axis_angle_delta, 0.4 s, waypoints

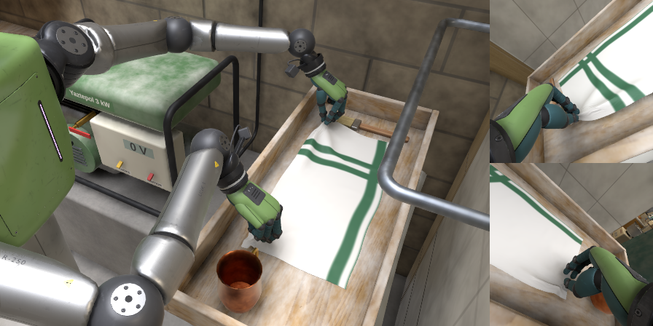R 491 128 949, -1 0 -100, 98 -22 0, 5, tips 16 37 124, 25 57 126, 5 57 125, -10 41 62, -22 39 57. L 579 557 956, 0 0 -100, -98 22 0, 0, tips 15 -40 126, 23 -50 126, 8 -52 126, -10 -42 56, -22 -42 51. Camera 591 -405 1627, -19 72 -67, 97 26 1

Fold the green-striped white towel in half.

right position: -0.5 0.1 -1.5; gripper: 3.2; thumb: 0.0 -1.5 0.0; index: -0.1 1.4 -0.1; middle: 0.1 1.3 0.0; ring: 0.0 0.0 0.3; little: 0.1 0.0 0.3
left rotation: 0.24 0.77 0.60 0.7; gripper: 0.0; thumb: 0.2 -2.2 -0.8; index: -0.3 1.0 -0.4; middle: -0.2 1.0 -0.5; ring: 0.0 0.0 0.0; little: 0.0 0.0 0.0
